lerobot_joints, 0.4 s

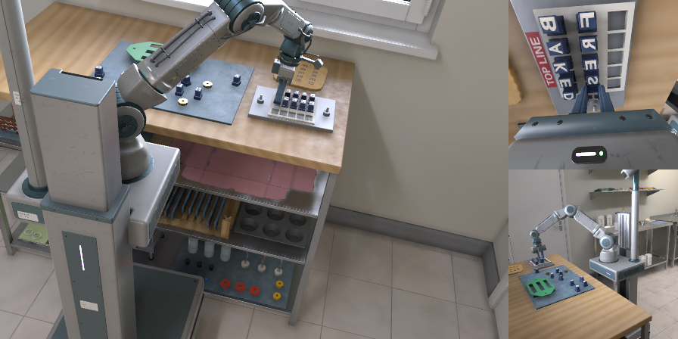R joints 56 47 27 82 -19 63 -116, 501 -359 52, -8 10 -99, -100 -1 8, 20. Torso joints 499. Base. Camera -948 -418 971, 76 5 -65, 17 -98 11
{"j1.pos": 56.4, "j2.pos": 46.5, "j3.pos": 26.8, "j4.pos": 82.1, "j5.pos": -19.3, "j6.pos": 63.3, "j7.pos": -116.4, "grip.pos": 18, "t1.pos": 499.0, "forward.pos": 0.0, "left.pos": 0.0, "turn_left.pos": 0.0}

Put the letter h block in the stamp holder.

{"j1.pos": 56.3, "j2.pos": 46.6, "j3.pos": 26.4, "j4.pos": 83.1, "j5.pos": -19.9, "j6.pos": 61.1, "j7.pos": -116.0, "grip.pos": 0, "t1.pos": 499.0, "forward.pos": 0.0, "left.pos": 0.0, "turn_left.pos": 0.0}
